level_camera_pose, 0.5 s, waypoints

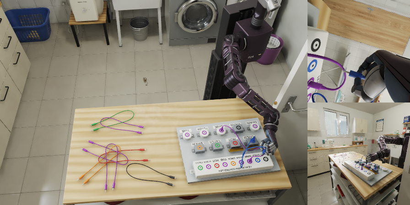R 512 1275 654, -71 43 -56, 56 -16 -82, 0, tips 14 30 89, 16 47 92, 6 37 53, -9 36 47, -18 35 43. Base. Camera 1427, -2 79 61, 100 3 0
R628819413429543444556484418000t500500500i500500500m500500500r500500500l500500500 B500500500

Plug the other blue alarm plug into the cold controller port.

R628828413428541444555484418000t503515493i503483488l500499501
